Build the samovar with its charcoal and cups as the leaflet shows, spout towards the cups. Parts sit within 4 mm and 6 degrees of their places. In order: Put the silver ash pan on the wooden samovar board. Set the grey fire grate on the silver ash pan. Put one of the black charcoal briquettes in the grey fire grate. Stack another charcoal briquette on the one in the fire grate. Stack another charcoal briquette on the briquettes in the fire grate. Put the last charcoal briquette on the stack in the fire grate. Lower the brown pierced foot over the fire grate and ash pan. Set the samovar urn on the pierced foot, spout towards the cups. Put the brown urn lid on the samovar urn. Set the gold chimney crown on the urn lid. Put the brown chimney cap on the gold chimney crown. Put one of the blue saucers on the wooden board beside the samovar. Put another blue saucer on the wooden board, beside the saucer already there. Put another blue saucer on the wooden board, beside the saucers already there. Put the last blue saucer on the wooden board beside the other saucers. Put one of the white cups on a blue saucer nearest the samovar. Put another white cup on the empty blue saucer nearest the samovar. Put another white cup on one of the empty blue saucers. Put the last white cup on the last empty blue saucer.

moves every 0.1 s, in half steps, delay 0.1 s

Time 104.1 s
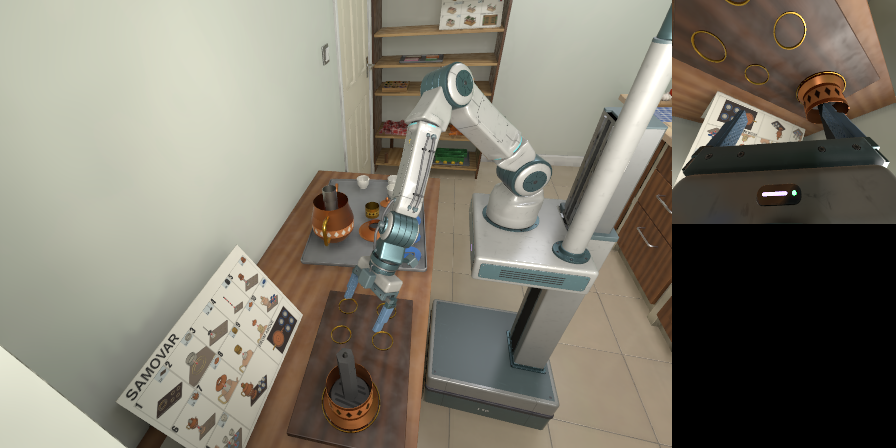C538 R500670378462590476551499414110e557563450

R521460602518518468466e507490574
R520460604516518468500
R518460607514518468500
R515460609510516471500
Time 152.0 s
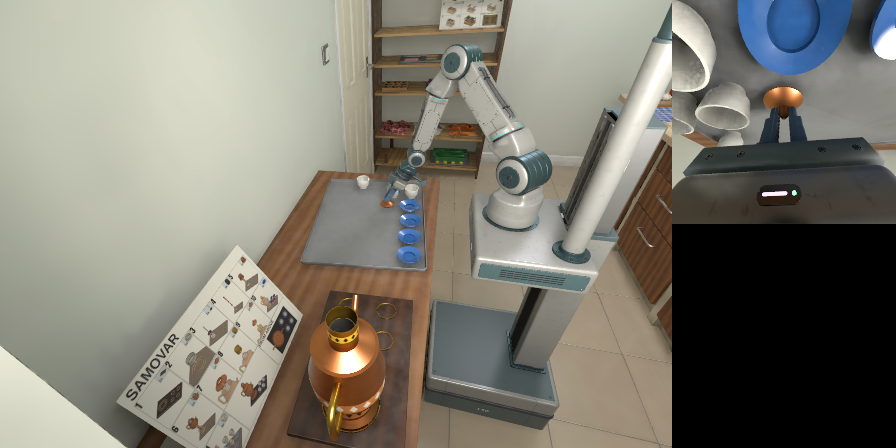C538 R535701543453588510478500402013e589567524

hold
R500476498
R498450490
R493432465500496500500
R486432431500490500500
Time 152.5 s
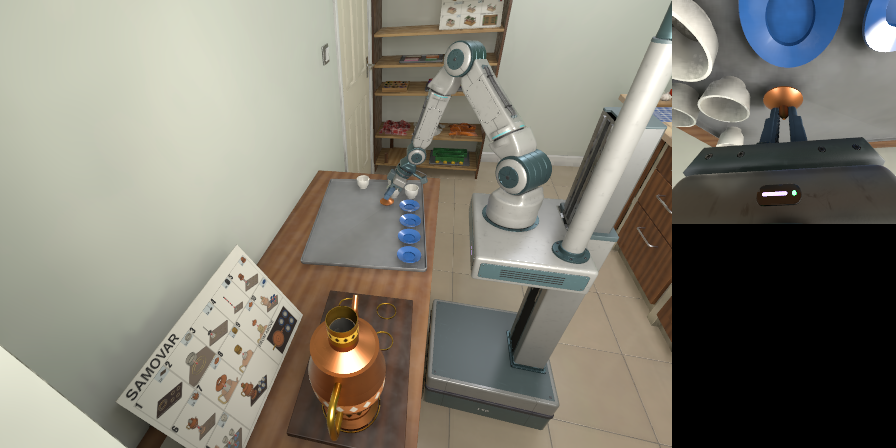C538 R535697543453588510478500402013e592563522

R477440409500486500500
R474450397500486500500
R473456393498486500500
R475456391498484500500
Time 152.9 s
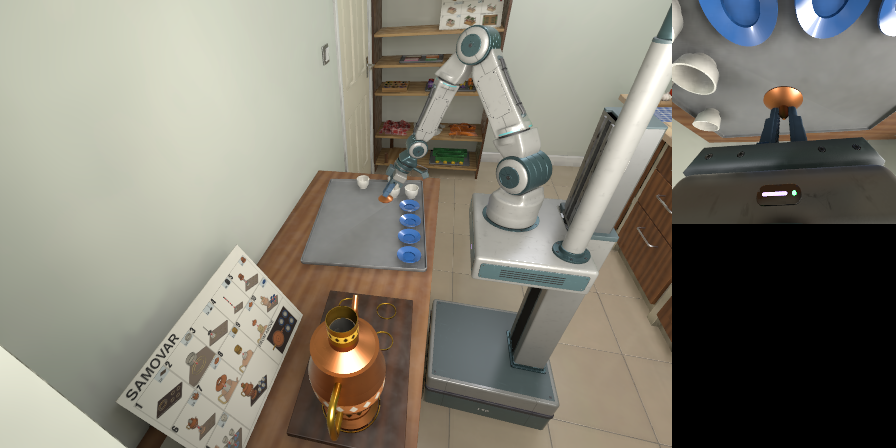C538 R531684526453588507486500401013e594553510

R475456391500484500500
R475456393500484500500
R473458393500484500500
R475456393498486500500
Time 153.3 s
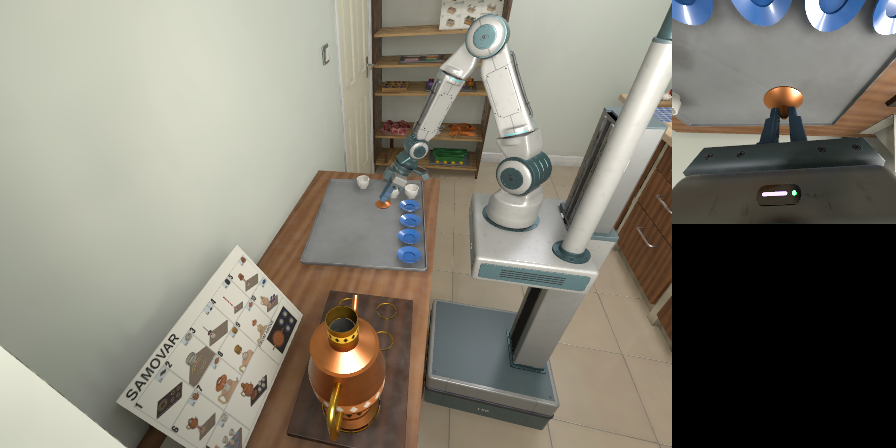C538 R526675503452588501497500400013e595546495

R475456391498486500500
R475456391500484500500
R473458393500484500500
R473458393500484500500
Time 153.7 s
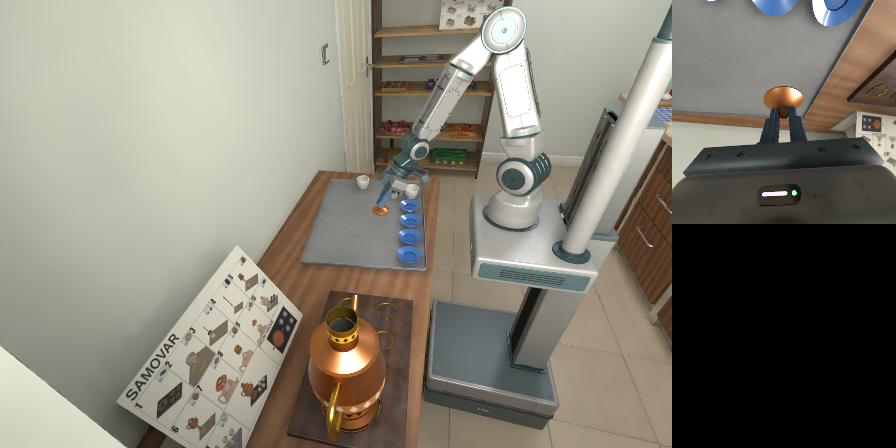C538 R521666481452588496507500400013e598541484

R473456393498486500500
R475456393498486500500
R475456393500484500500
R475456393500484500500
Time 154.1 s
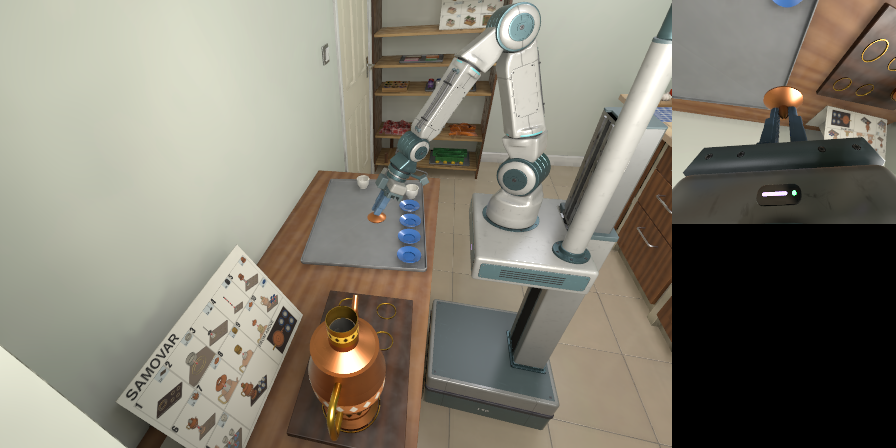C538 R515657459453588491518500402013e600539476

R475456393498484500500e491500486
R475456393498486500500e483504489
R473456393500486500500
R473456391500484500500
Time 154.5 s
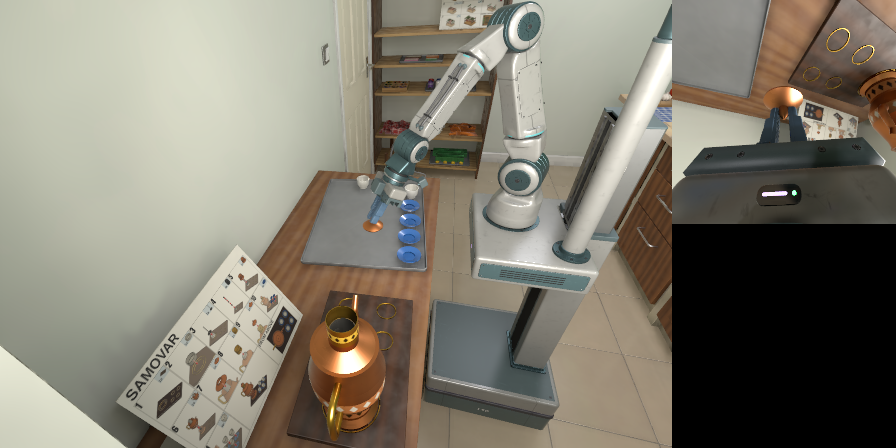C538 R511647437455588486528499404013e599539472

R475456393500484500500
R476456395498486500500
R476454395498486500500
R475456393500484502500
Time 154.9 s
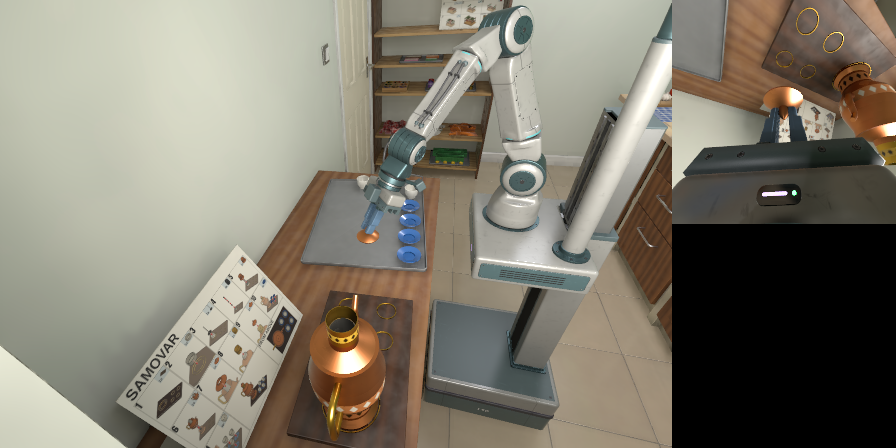C538 R505638414457588482538500408013e592541469

R475456393500484502500
R475456393498486500500
R476454395498486500500e442530475
R476454395500484500500
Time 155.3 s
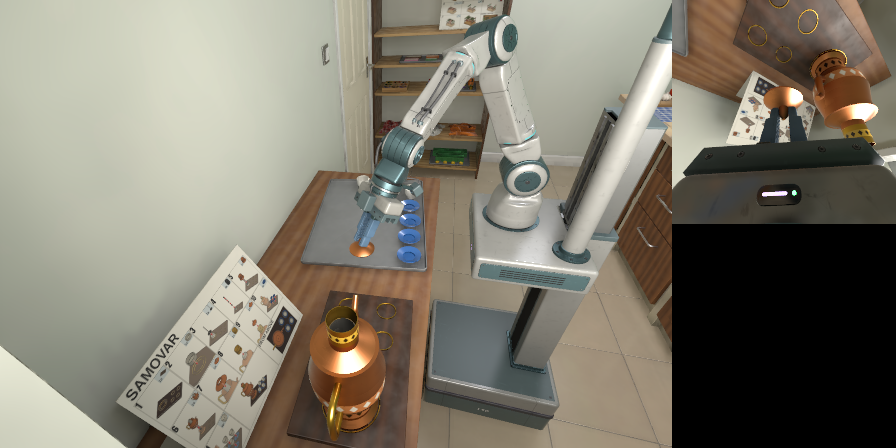C538 R500629392459588477548500412013e582545464

R475454393500484500500
R475456393498486500500
R478456394498486502500
R478454394498486502500
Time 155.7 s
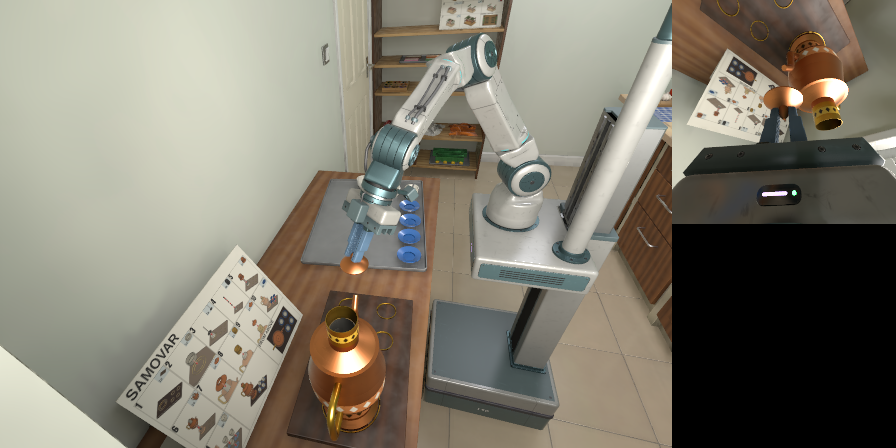C538 R495620370462588473557499418013e570552455

R477454392500486502500
R476460397500486500500
R480480414498488500500
R485502438498490502500
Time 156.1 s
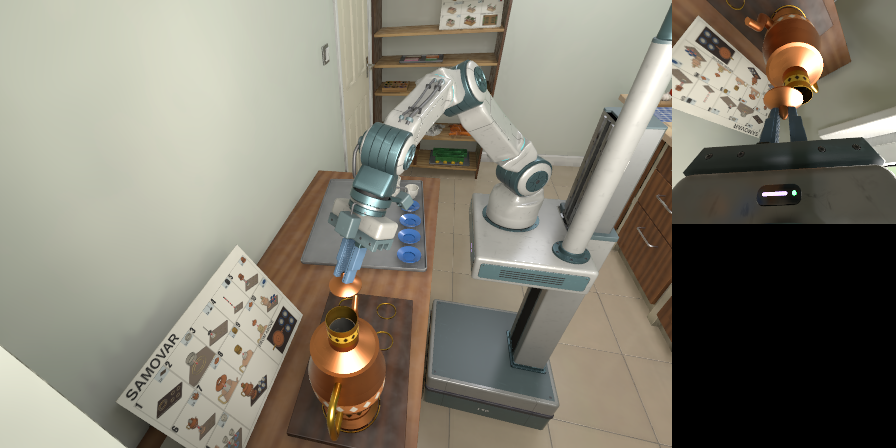C538 R491611348465588469566500424013e561563439

R491518467
R498524488
R500518500
hold
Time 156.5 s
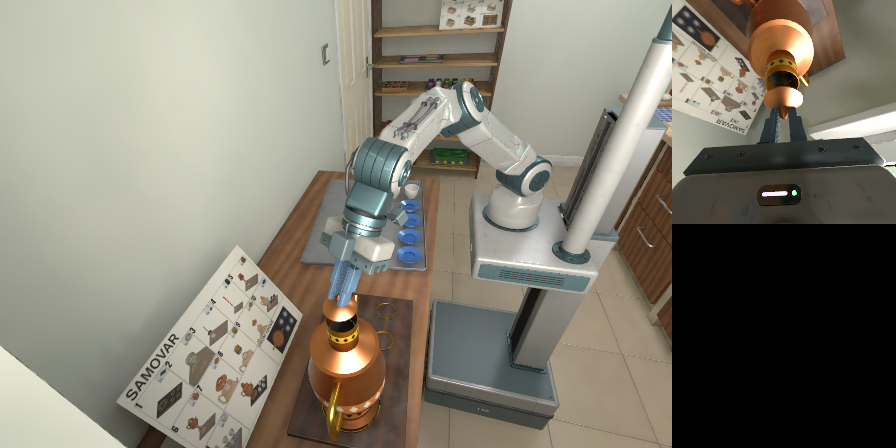C538 R489614339465588467569500427013e558569431

hold
hold
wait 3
R500516500e491506506
R498534500
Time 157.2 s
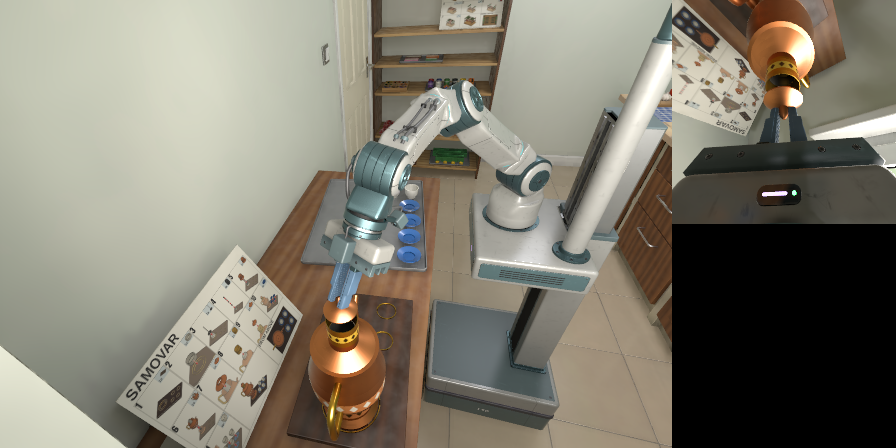C538 R489615339465588467569500427013e558569432

R498538500
R500526500
R502512502
hold
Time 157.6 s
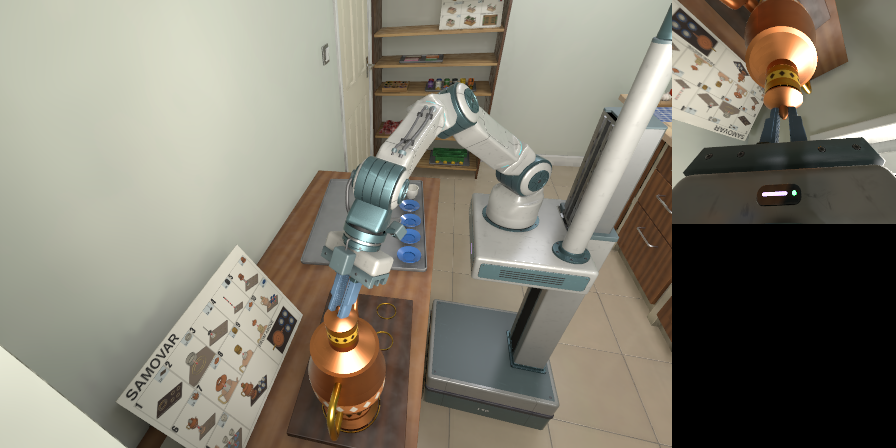C538 R489621339465588467569500427013e556570433

R500502502500500498500
R500502500
hold
hold
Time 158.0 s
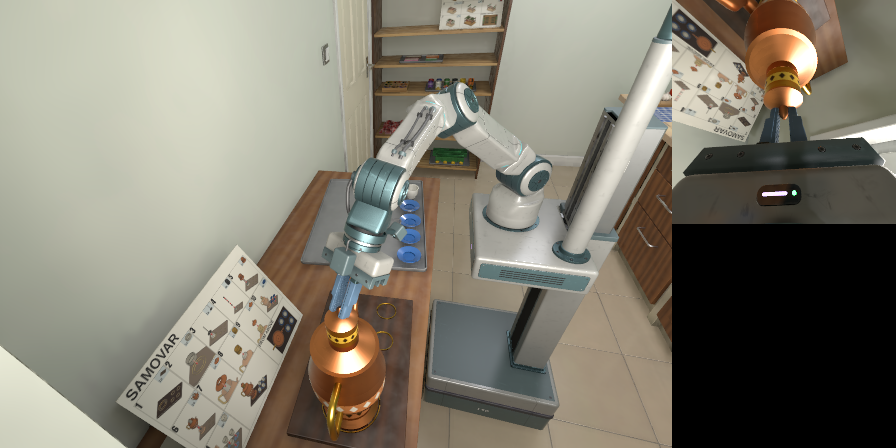C538 R489621339466588467569499427013e556570433

R500502500500500500521
hold
hold
hold
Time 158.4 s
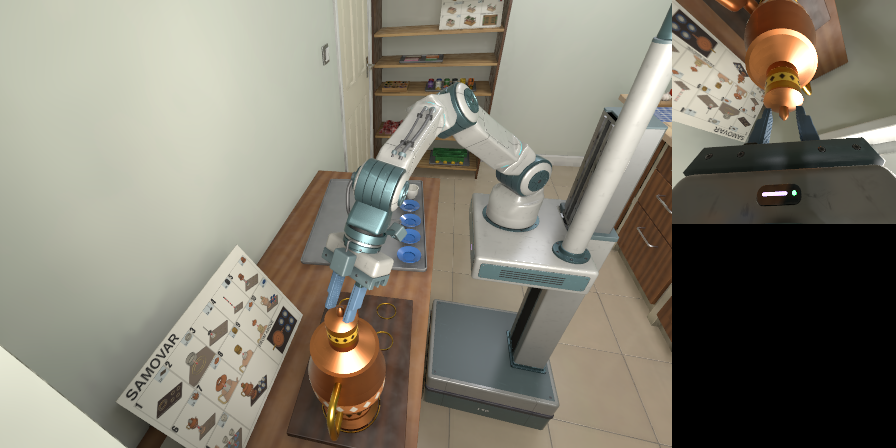C538 R489622339466588467569500427034e556570433

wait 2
R506476507
R510460518
R515470552500502500500
R519502582502504498500
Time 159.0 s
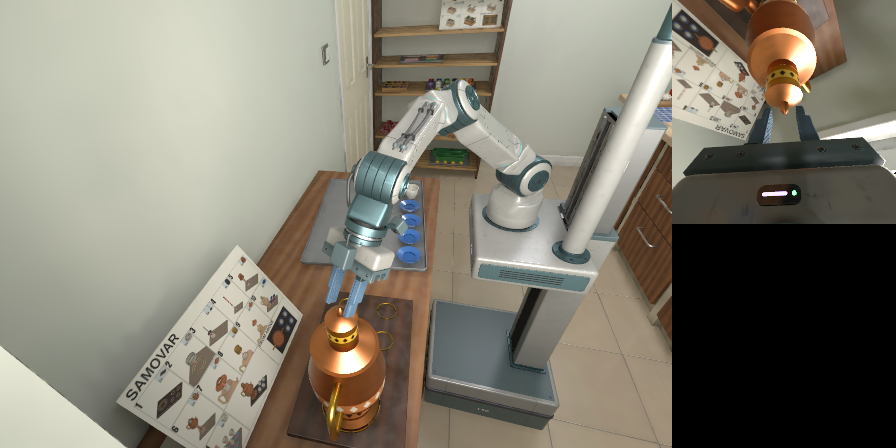C538 R489618340466588467569499427034e557568434

R517526603504506497500
R518540605504506497500
R518546605502506498500e527464578
R520544606501506496500
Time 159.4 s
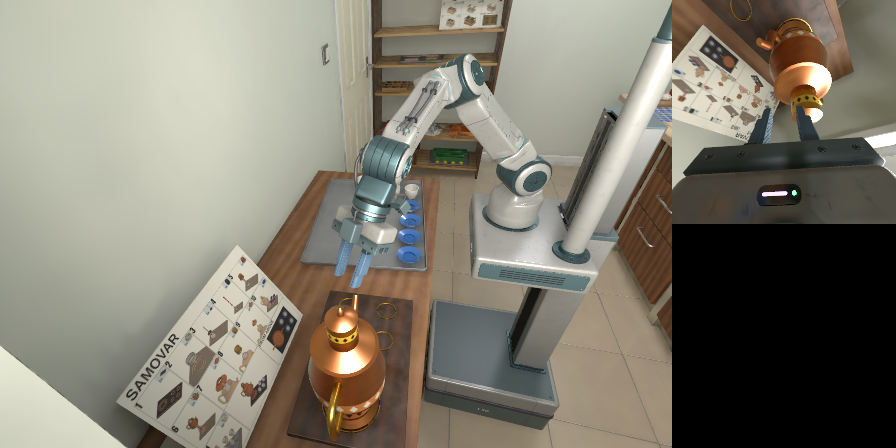C538 R493621359465589469566500425034e563558449

R522542606503506495500
R528542603
R532542602504504497500
R532540606502506498500
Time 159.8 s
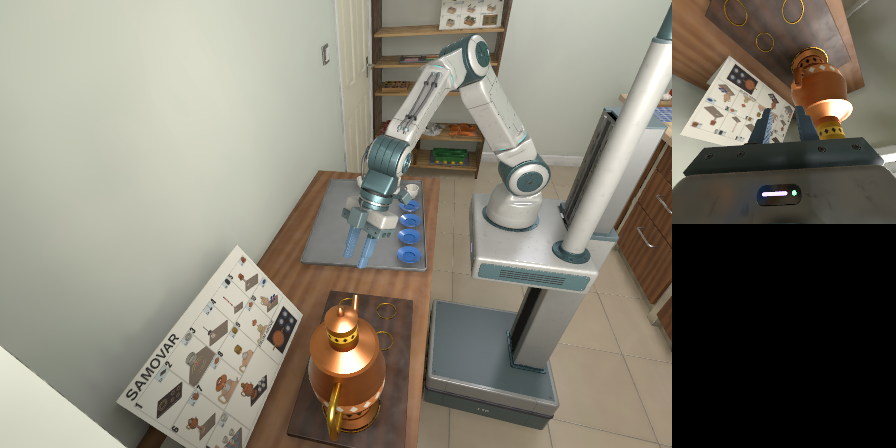C538 R498630381466590472563499423034e570552463

R536538603502506498500
R537538600504504497540e546480545
R541536600503504495540
R542536602503504495540
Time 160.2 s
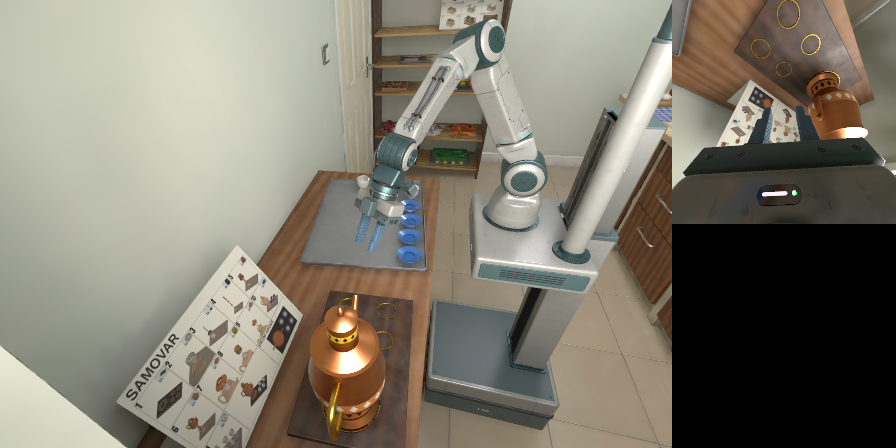C538 R505638402466590474560500420038e581546473

R542536602502504498524
R541538600502504498500
R542538602501506496500
R542536602503506495500e539494541
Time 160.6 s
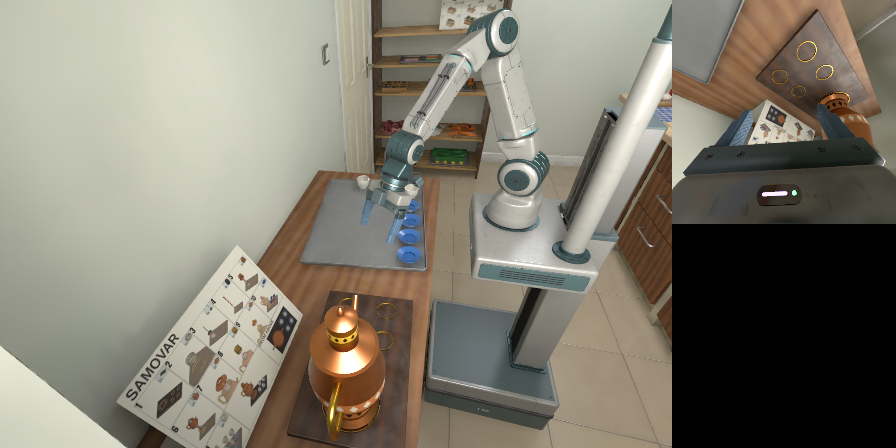C538 R514646423467591476558499418093e591543481

R544536601
R542536602502504498500
R542536602502504498500
R543536599504504497500
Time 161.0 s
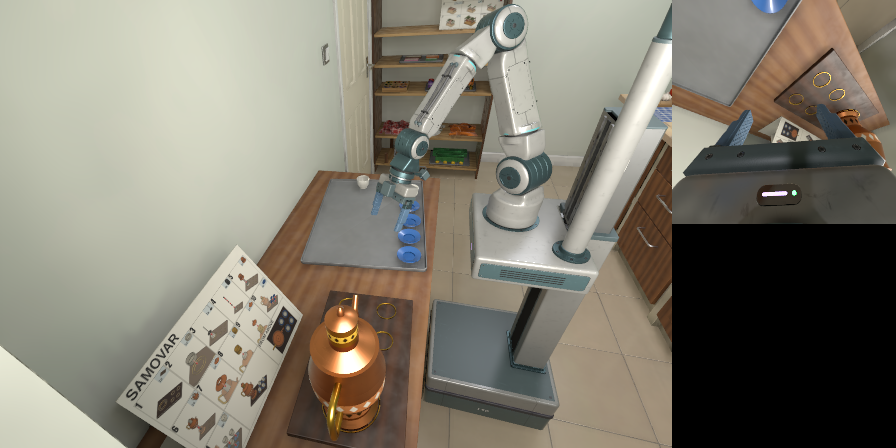C538 R522654444468592478555499417093e600542489

R543536599504506497500
R543536599501506496500
R542536602501504496500
R542538602502504498500
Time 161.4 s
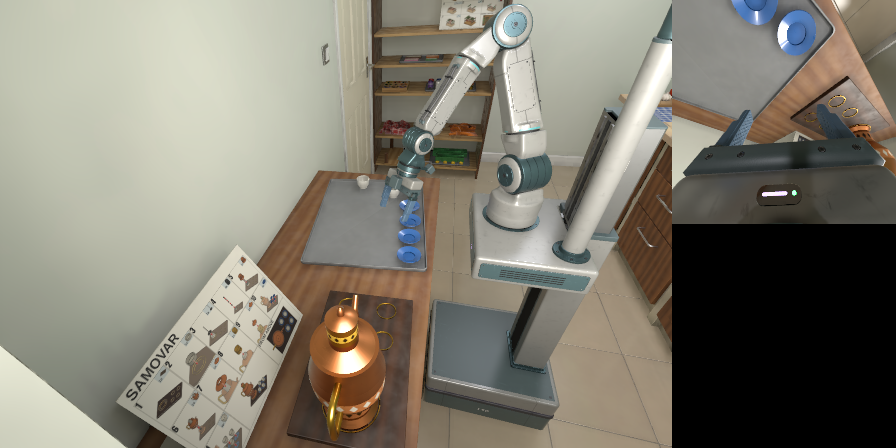C538 R531661465469593480552499415093e607544499

R542536602504506497500
R543536599
R544536601502504498500e540528555
R544536601501506496500e543532556
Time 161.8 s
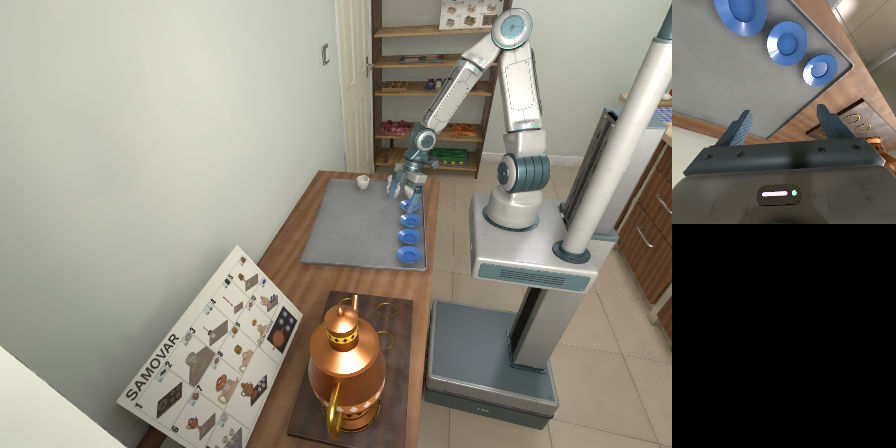C538 R540669486470594482550499413093e615548510

R542536602503506495500e543534550
R541536600504504497500e542534546
R542536602504504497500e544536546
R544536601502506498500e544538544
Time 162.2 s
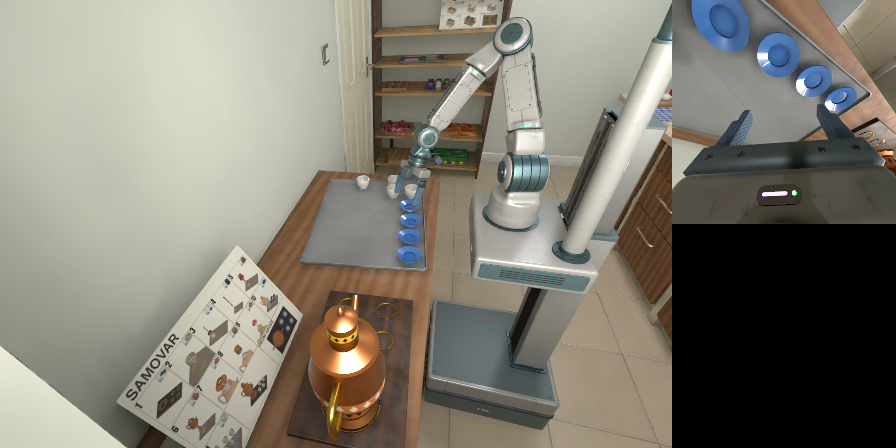C538 R548676507471594484547499412093e624555521

R542536602502506498500e545540542
R541536596502506498500e541542538
R531544577e522540536
R519550553502502498500e501536533
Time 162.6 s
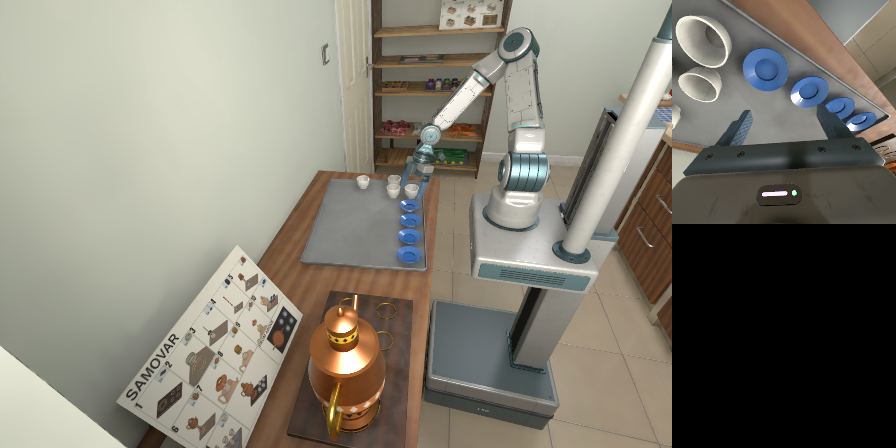C538 R557684528472595486543499410093e634564531

R505544525e485526524
R499534506e479514515
R498518500e483504506
Re492500502
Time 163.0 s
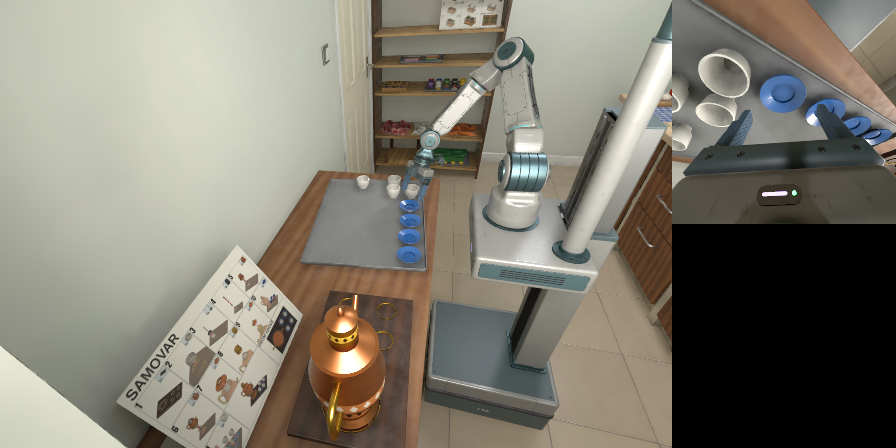C538 R559693535473595486543499410093e633570536

hold
hold
hold
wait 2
R498518498
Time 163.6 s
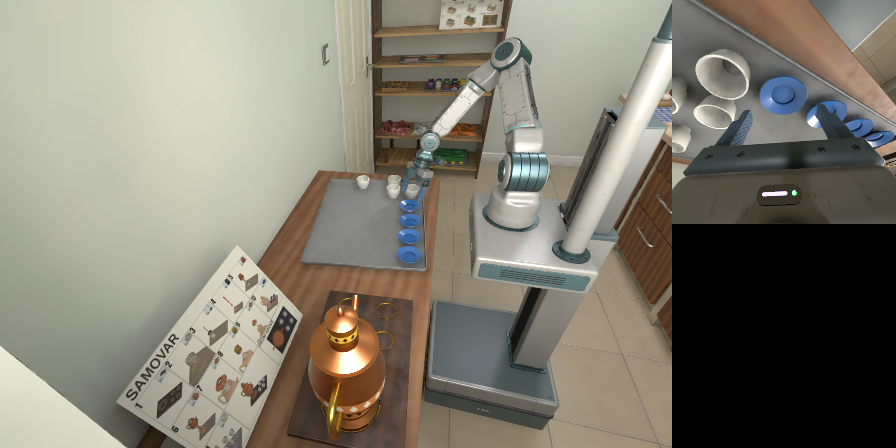C538 R559694535473595486543499409093e632570537

R493536497502500500500
R491548496
R493548497
R495540497
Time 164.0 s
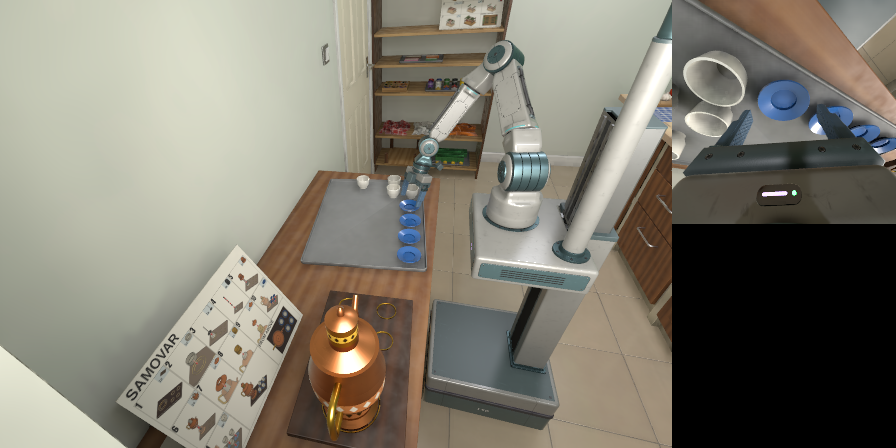C538 R558700534473595487543500410093e626573539

R496528499
R498514498
hold
hold
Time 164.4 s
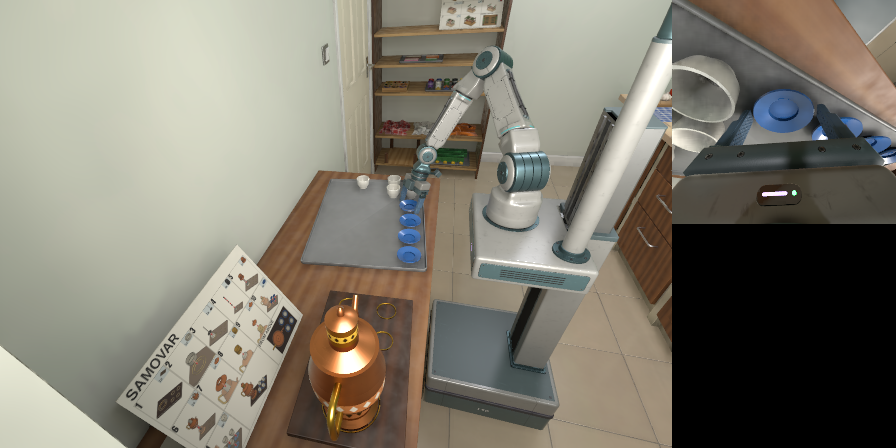C538 R557706534473595487543500410093e620575541

R500500500500500500460
R500500500500500500460
R500500500500500500460
R500500500500500500490
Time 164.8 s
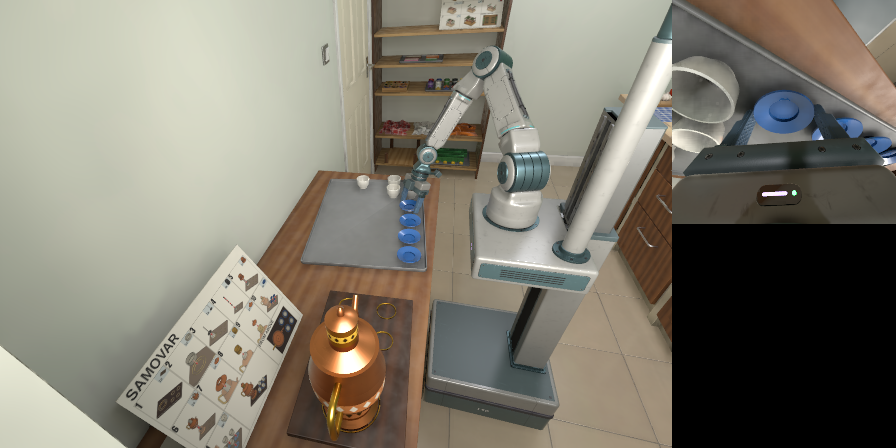C538 R557706534473595487542500409084e620575540

R500500500500500500490
R500498500500500500490
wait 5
R500478498
R496456493
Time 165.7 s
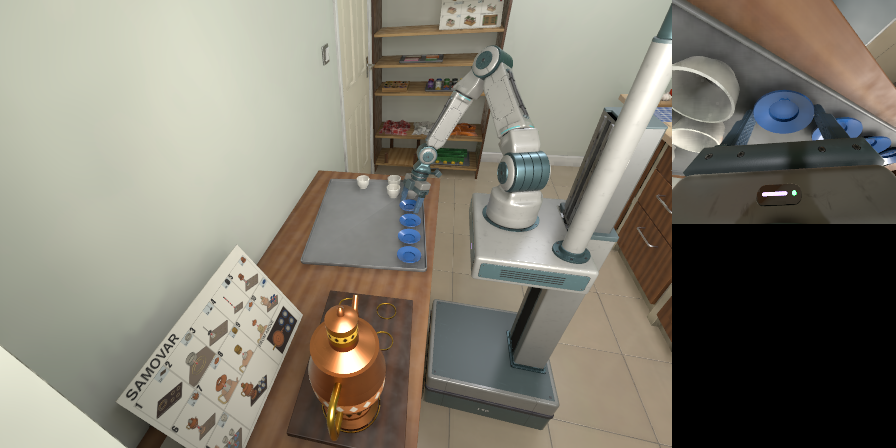C538 R557706534473595487542500409084e620575540

R484446464500494500500e516472478
R468456433500486500500e484470475
R455472413500482500500e447472472
R451486402498482500500e424474469
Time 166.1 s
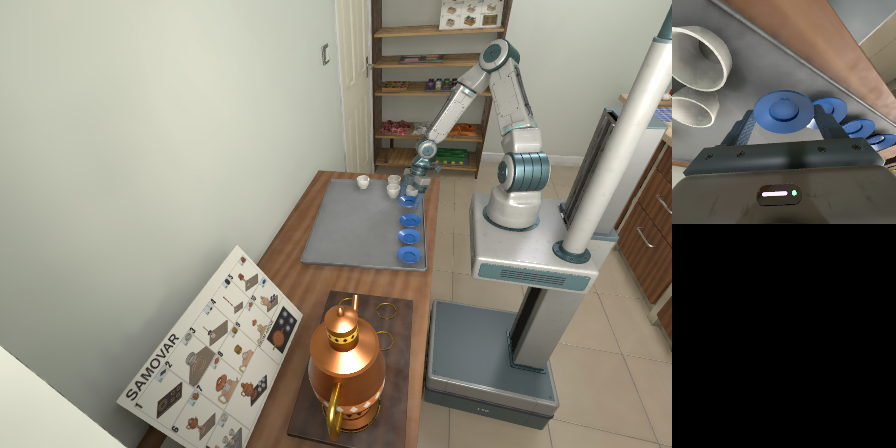C538 R554697527474595486546500411084e621569536

R450494398498480500500e413478465
R450496398500480500500e410482462
R448494399500480500500e413484457
R450494398500480500500e417488454
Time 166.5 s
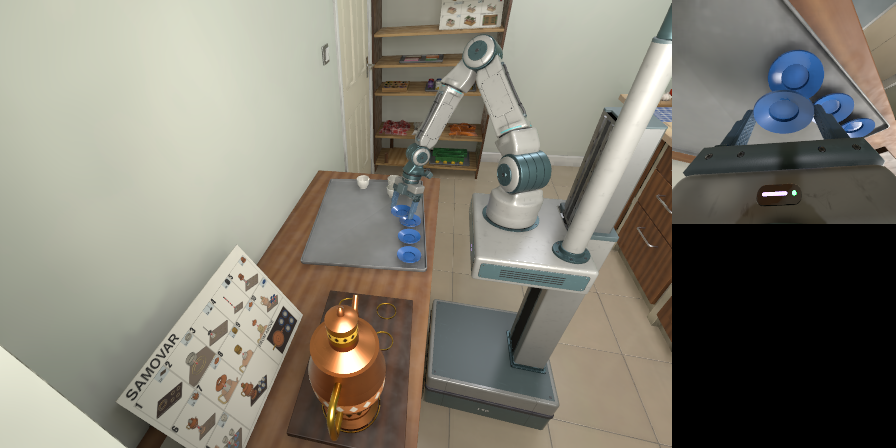C538 R544695506476595483558500419084e604564529

R450494398500480500500e420492451
R450494398500480500500e424494451
R450494398498480500500e431500451
R450494398498480500500e435504454
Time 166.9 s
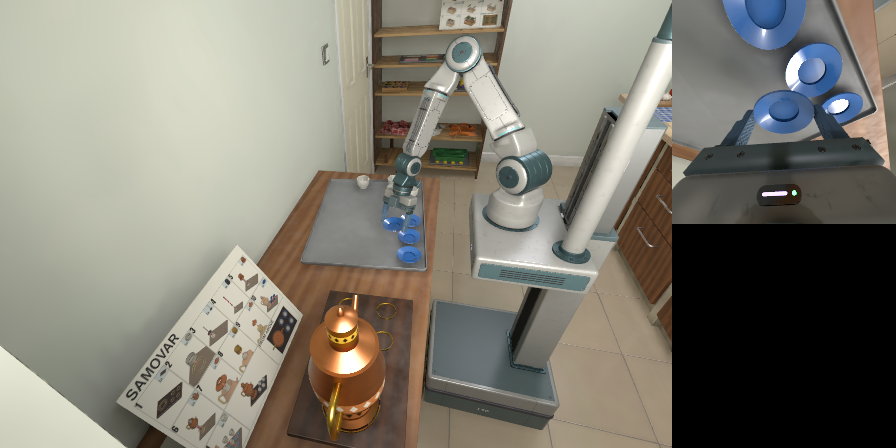C538 R534694485479596480569500428084e587562518

R450492400500482500500e438508456
R450492400500482500500
R450494398500480500500
R450494398500480500500
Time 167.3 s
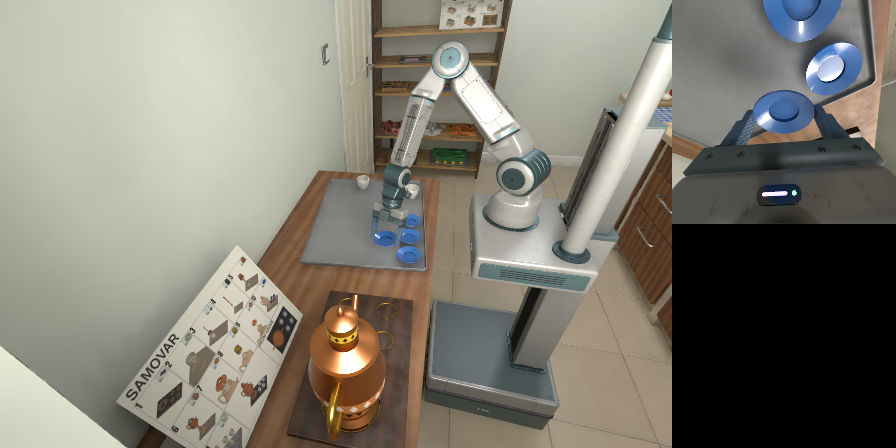C538 R523693464482596477579499438084e573564509

R450494400500480500500
R450494400498480502500
R452494400498480502500
R452492398500480500500
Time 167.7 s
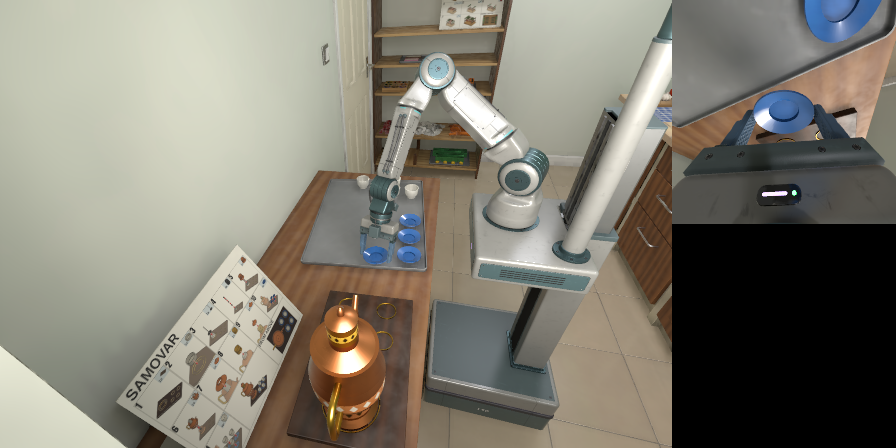C538 R513692443486596474587499450084e561569501

R450492398500480500500e447544462
R450494400500482500500e447548460
R451494402500482500500
R450494400498480502500
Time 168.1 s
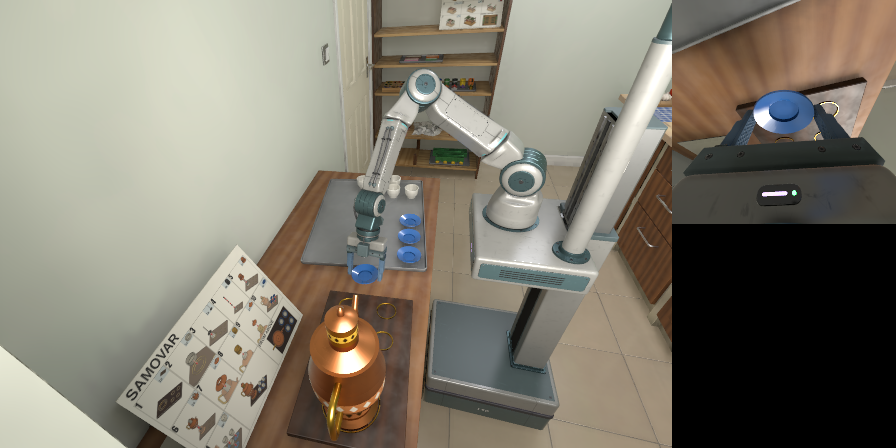C538 R503690422490596473593499463084e550578492

R450494398498480502500
R450494400500480500500
R452494400500482500500
R453496404500482502500
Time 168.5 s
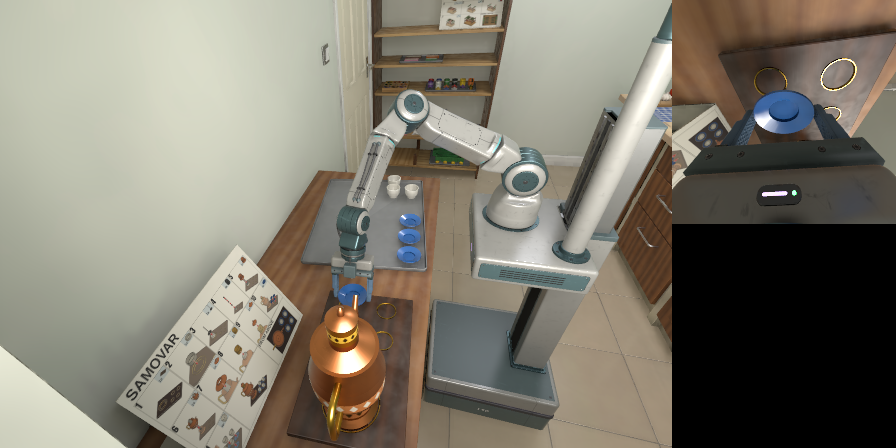C538 R493689401494596471597499477084e540588480

R463510422498486502500
R474526446498490500500e477552458
R487534476e483542479
R494530493500498502500e490526492
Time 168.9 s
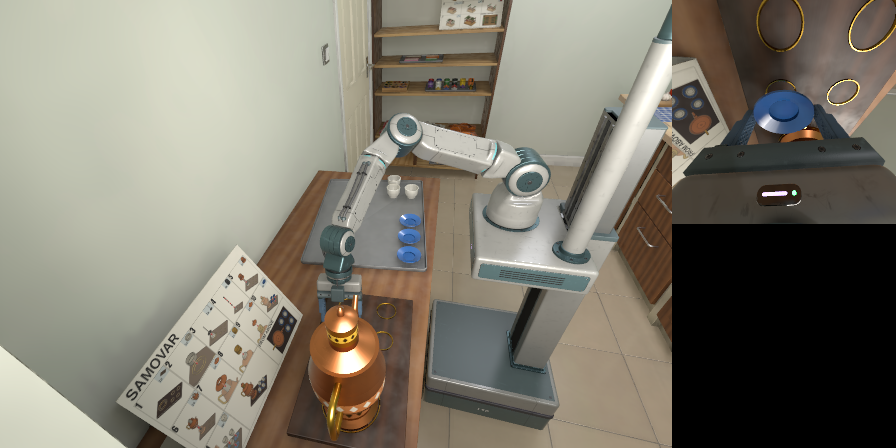C538 R485691384497595470599499487084e534599467

R500518500e497508496
hold
hold
hold
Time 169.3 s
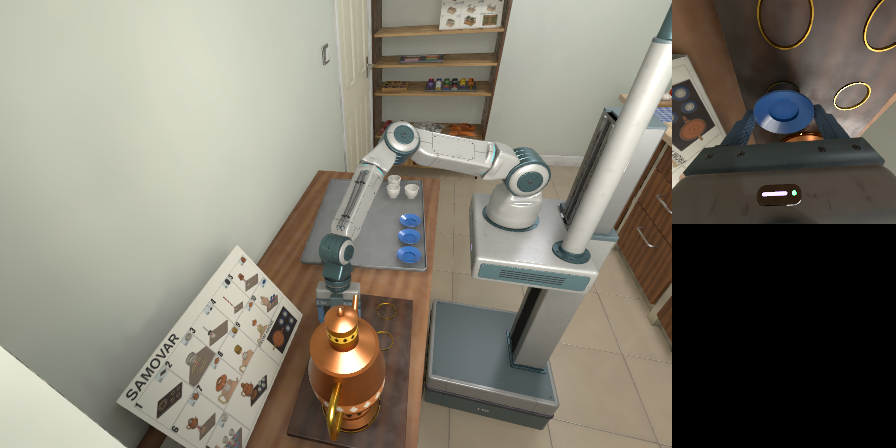C538 R484696383497595471599500488084e533602466

hold
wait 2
R500512500
R500524500
R500532500
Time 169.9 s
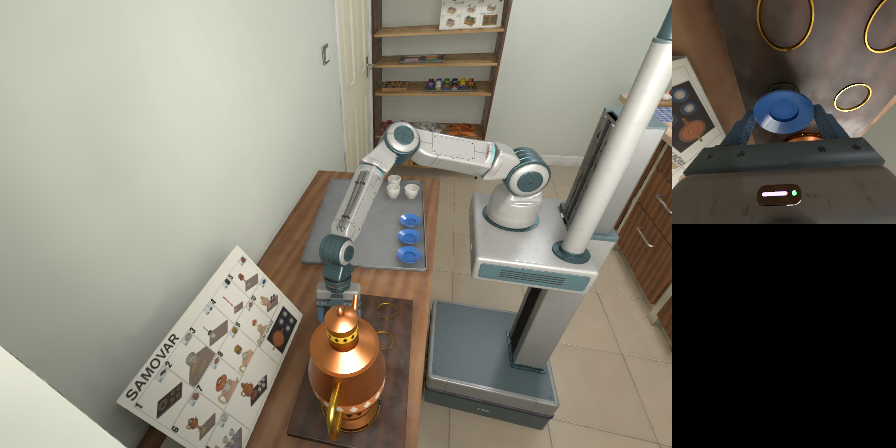C538 R484697384497596471599500488084e533602466

R500528500
R500522500
R500516500
R500508500
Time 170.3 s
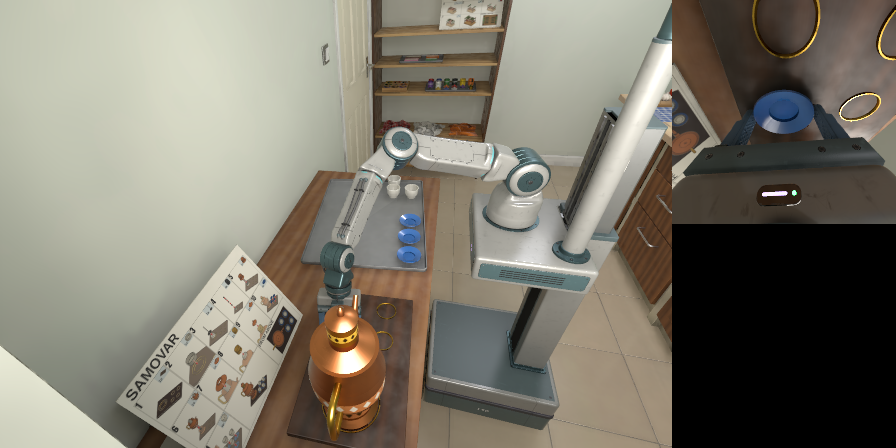C538 R484703384497596471599500488084e532606465

hold
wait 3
R500502500500500498510
hold
hold
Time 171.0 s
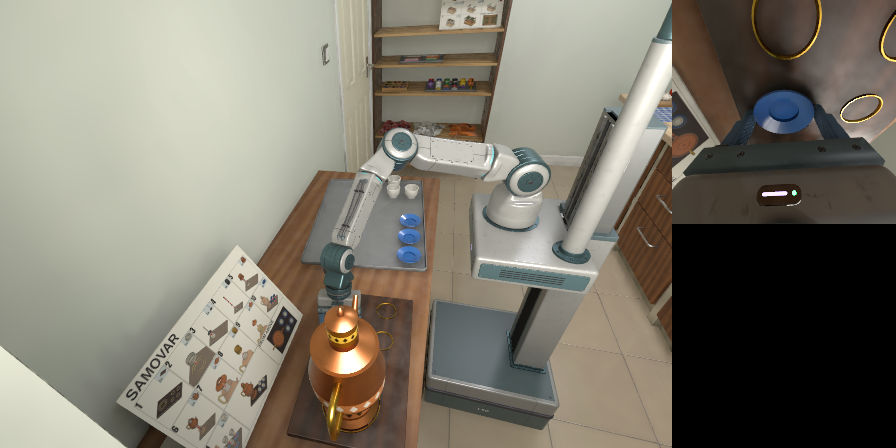C538 R484703384497596471599500488084e531606465

hold
hold
hold
R501476506
R505454515
